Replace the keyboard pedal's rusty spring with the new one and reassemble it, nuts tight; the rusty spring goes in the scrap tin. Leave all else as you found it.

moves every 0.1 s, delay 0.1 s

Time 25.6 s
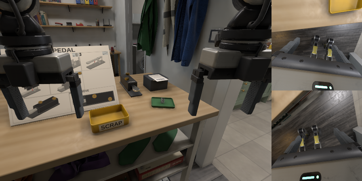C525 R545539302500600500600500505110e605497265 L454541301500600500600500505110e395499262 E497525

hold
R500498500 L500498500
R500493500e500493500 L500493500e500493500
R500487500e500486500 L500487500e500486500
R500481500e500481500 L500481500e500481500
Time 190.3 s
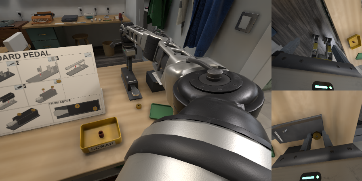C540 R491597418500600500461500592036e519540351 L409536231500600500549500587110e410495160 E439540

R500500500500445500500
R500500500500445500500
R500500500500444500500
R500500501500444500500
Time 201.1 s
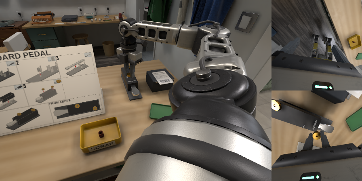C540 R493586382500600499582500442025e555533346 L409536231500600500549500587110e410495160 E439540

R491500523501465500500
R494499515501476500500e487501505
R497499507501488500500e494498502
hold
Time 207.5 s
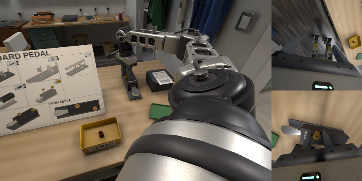C540 R489596392500600500427500568035e546539349 L409536231500600500549500587110e410495160 E439540

R500500500500445500500
R500499500500444501500
R500500500500444500500
R500500500500444500500
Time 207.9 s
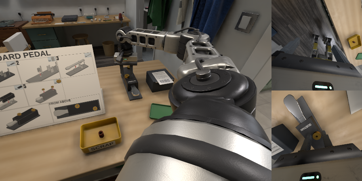C540 R489596392500600500400500493035e547538349 L409536231500600500549500587110e410495160 E439540

R500500500500444500500
R500500500500444500500
R500500500500444500500
R500500500500444500500
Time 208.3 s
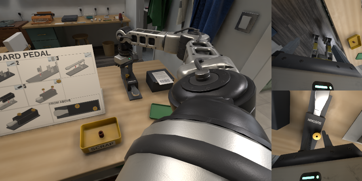C540 R489596392500600500438500421035e546538349 L409536231500600500549500587110e410495160 E439540

R500500500500445500500
R500500500500445500500
R500500500500444500500
R500500500500444500500
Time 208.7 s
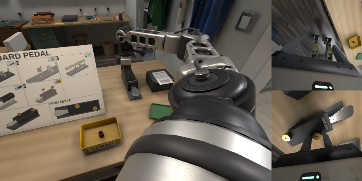C540 R489596392500600500515500401035e546538349 L409536231500600500549500587110e410495160 E439540

R500500500500444500500
R500500501500444500500
R500500501500444500500e501497500
R500500500500444500500
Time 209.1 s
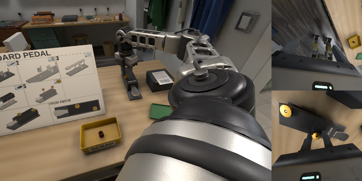C540 R489596392500600500584500445035e547538348 L409536231500600500549500587110e410495160 E439540

R500499500500445500500
R500500500499445500500
R500500500500444500500
R500500500500448500500
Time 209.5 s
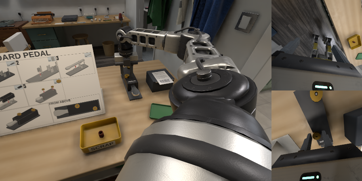C540 R489596393500600500597500524035e546538349 L409536231500600500549500587110e410495160 E439540

R500500500500467500500
hold
R500500500500498500500
R500500500500500500481
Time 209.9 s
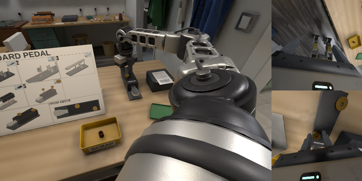C540 R489596393500600500574500568035e546538349 L409536231500600500549500587110e410495160 E439540

hold
R501500500
hold
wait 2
R501500500500523500500
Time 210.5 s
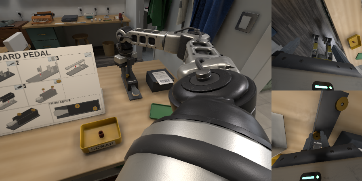C540 R489596392500600500573500568024e547538349 L409536231500600500549500587110e410495160 E439540

R501500500500546500500
R501500500500555500490
R500500500500556500500
R500500500500557500500
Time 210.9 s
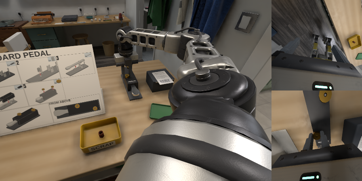C540 R489596392500600500598500522024e547538348 L409536231500600500549500587110e410495160 E439540

R500500500500556500500
R500500500499556500500
R500500500499556500500e501496500
R500500500500556500500
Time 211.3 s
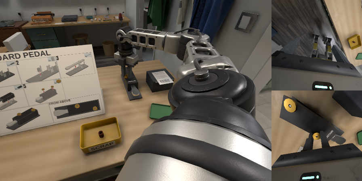C540 R489596392500600500582500442024e547538349 L409536231500600500549500587110e410495160 E439540

R500500500500556500500
R500500500500556500500
R500500500500556500500
R500500500499556500500
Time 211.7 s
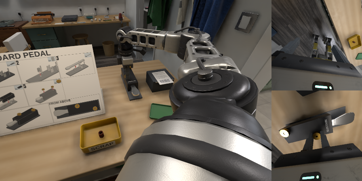C540 R489596392500600500512500401024e547537349 L409536231500600500549500587110e410495160 E439540

R500500500500556500500
R500500500500556500500
R500500500500556500500
R500500501500555500500
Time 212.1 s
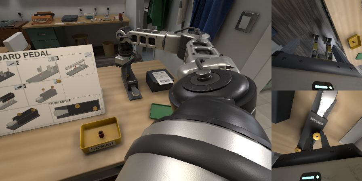C540 R489596392500600500435500424024e547538349 L409536231500600500549500587110e410495160 E439540

R500500501500555500500
R500500501500556500500
R500500501500556500500
R500500501500556500500
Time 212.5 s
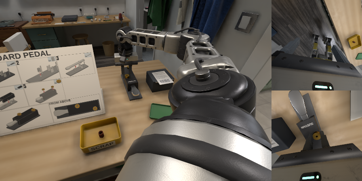C540 R489597394500600500400500495024e546539350 L409537232500600500548500588110e411495161 E439540

R500500501500556500500
R501500501500556500500
R501500501500556500500
R501500501500556500500
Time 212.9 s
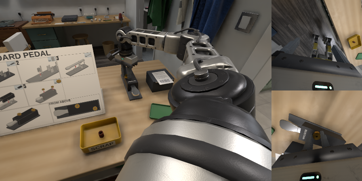C540 R489597394500600500429500570024e546539350 L409537232500600500548500588110e411495161 E439540

R501500500500556500500
R501500500500556500500e500497501
R501500500500552500511
R501500500500533500500
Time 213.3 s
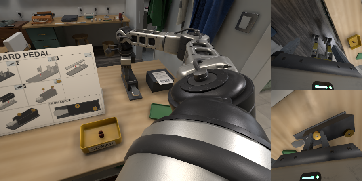C540 R489596392500600500504500600024e547538348 L409536231500600500549500587110e410495160 E439540

R500500500500512500500
hold
R500500500500496500500
R500500500500477500500
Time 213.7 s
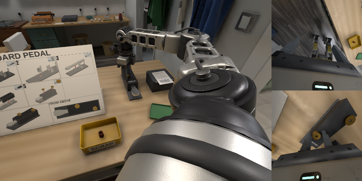C540 R489596392500600500533500594035e547538349 L409536231500600500549500587110e410495160 E439540

R500500500500457500500
R500500500500446500500
R500500500500444500500
R500500500500444500500
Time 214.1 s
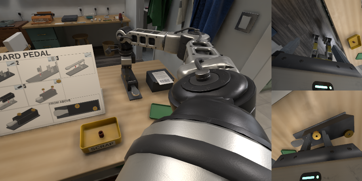C540 R489596392500600500481500598035e547538349 L409536231500600500549500587110e410495160 E439540

R500500500500444500500
R500500500500444500500
R500500500500444500500
R500500500500445500500
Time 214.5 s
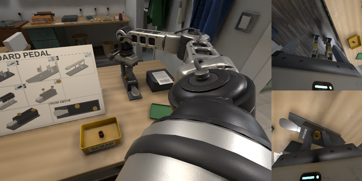C540 R489596392500600500414500552035e547538348 L409536231500600500549500587110e410495160 E439540

R500500500500445500500
R500500500500444500500
R500500500500444500500
R500500500500444500500e500495501
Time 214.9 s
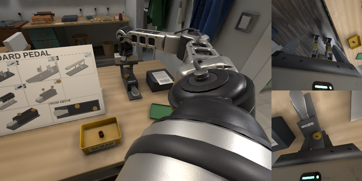C540 R489596392500600500404500472035e546538349 L409536231500600500549500587110e410495160 E439540

R500500500500444500500
R500499500500444501500
R500501500500444501500
R500500500500445500500
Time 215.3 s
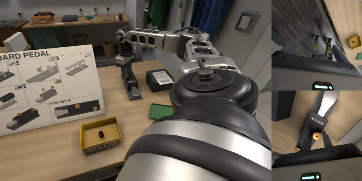C540 R489596392500600500456500410035e546537349 L409536231500600500549500587110e410495160 E439540

R500500500500445500500
R500500500500444500500
R500500500500444500500
R500500500500444500500
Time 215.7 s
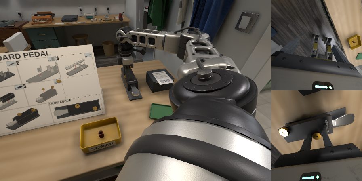C540 R489596392500600500536500407035e547538349 L409537231500600500549500587110e410495160 E439540

R500500500500444500500
R500500500500444500500
R500500500500444500500
R500500500500444500500
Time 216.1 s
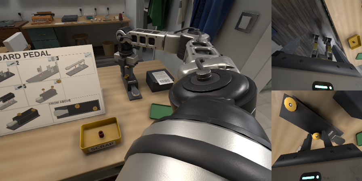C540 R489596392500600500596500473035e547538349 L409536231500600500549500587110e410495160 E439540

R500500500500445500500
R500500500500445500500
R500500500500448500500
R500500500500467500500
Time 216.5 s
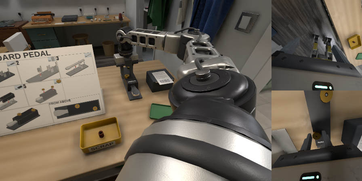C540 R489596392500600500590500543035e547538349 L409536231500600500549500587110e410495160 E439540

R500500500500488500500
hold
R500500500500500500481
hold
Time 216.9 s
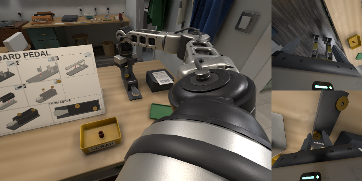C540 R489596392500600500573500568035e547538349 L409536231500600500549500587110e410495160 E439540

hold
hold
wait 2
R500500500500523500500
R500500500500546500500
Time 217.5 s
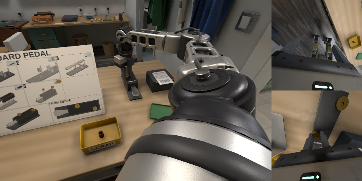C540 R489596392500600500573500568025e547538349 L409536231500600500549500587110e410495160 E439540

R500500500500555500500
R500500500500556500500
R500500500500556500500
R500500500500556500500
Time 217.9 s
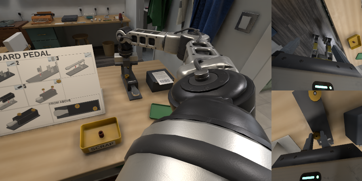C540 R489596392500600500600500500024e547538348 L409536231500600500549500587110e410495160 E439540

R500500500500556500500e500496501
R500500500500556500500
R501500500500556500500
R501500500500556500500
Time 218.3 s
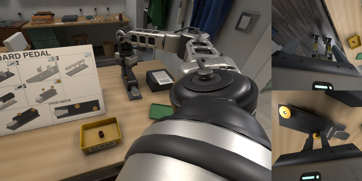C540 R489596392500600500568500426024e546537349 L409536231500600500549500587110e410495160 E439540

R501500500500556500500
R500500500500556500500
R500500500500555500500
R501500500500555500500
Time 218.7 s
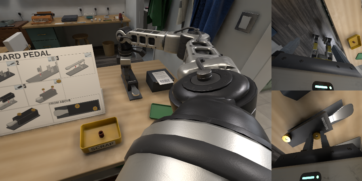C540 R489596392500600500492500400024e546538349 L409536231500600500549500587110e410495160 E439540

R501500500500556500500
R501500500500556500500
R500500500500556500500
R500500500500556500500
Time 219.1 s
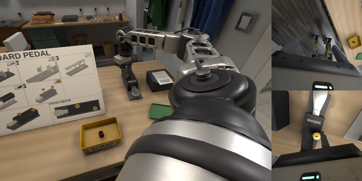C540 R489596392500600500421500438024e547538349 L409536231500600500549500587110e410495160 E439540

R500500500500556500500
R500500500500556500500
R500500500500556500500
R500500500500556500500
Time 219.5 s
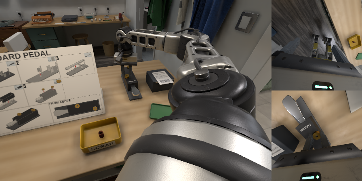C540 R489597392500600500401500517024e546538349 L409536231500600500549500587110e410495160 E439540

R500500500500556500500
R500500500500556500500
R500500500500556500500e501497500
R500500500500556500500
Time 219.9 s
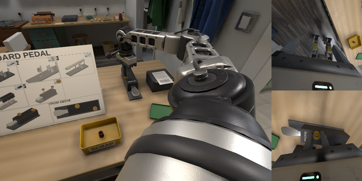C540 R489597392500600500446500584024e547539348 L409536231500600500549500587110e410495160 E439540

R500500500500556500500
R500500500500552500511
R500500500500533500500
hold
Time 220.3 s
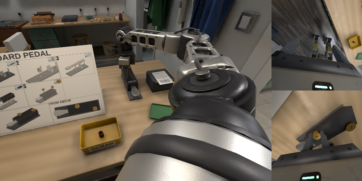C540 R489597392500600500523500597024e547538349 L409536231500600500549500587110e410495160 E439540

hold
R500500500500496500500
R500500500500477500500
R500500500500456500500
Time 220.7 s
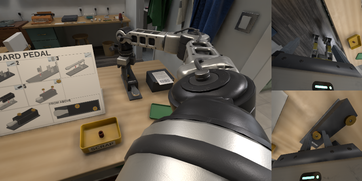C540 R489597392500600500528500596035e547538349 L409537231500600500549500587110e410495160 E439540

R500500500500446500500
R500500500500444500500
R500500500500444500500
R500500500500444500500
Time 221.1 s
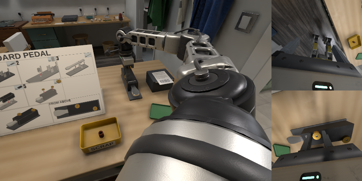C540 R489597392500600500461500592035e547538348 L409536231500600500549500587110e410495160 E439540

R500500500500445500500
R500500500500445500500
R500500500500444500500
R500500500500444500500
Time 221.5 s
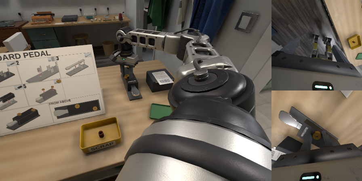C540 R489597392500600500406500534035e546539348 L409536231500600500549500587110e410495160 E439540

R500500500500444500500
R500500500500444500500e501497500
R500500500500444500500
R500500500500444501500
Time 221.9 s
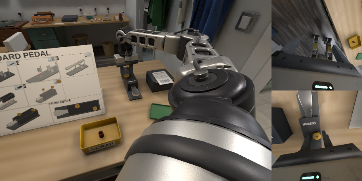C540 R489597392500600500412500453035e546538349 L409537231500600500549500587110e410495160 E439540

R500500500500444501500
R500500500500445500500
R500500500500445500500
R500500500500444500500
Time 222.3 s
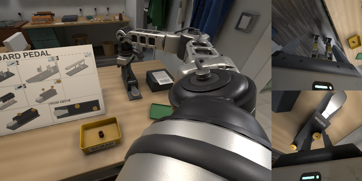C540 R489597392500600500475500403035e546538349 L409536231500600500549500587110e410495160 E439540

R500500500500444500500
R500500500500444500500
R500500500500444500500
R500500500500444500500
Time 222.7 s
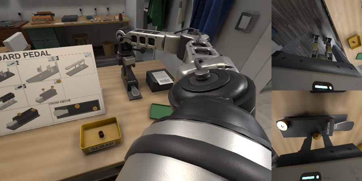C540 R489597392500600500554500416035e546538349 L409536231500600500549500587110e410495160 E439540

R500500500500444500500
R500500500500445500500
R500500500500445500500
R500500500500444500500e501497500
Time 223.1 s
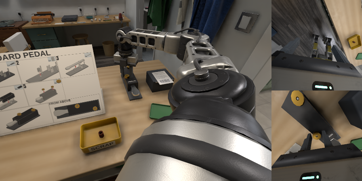C540 R489597392500600500599500483035e546538349 L409536231500600500549500587110e410495160 E439540

R500500500500444500500
R500500501500448500500
R500500500500467500500
R500500500
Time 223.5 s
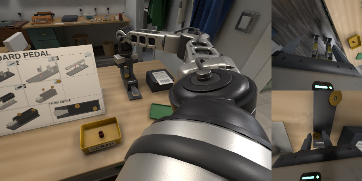C540 R489597392500600500580500559035e546538349 L409536231500600500549500587110e410495160 E439540

R500500500500498500500
R500500500500500500481
R500500500
hold
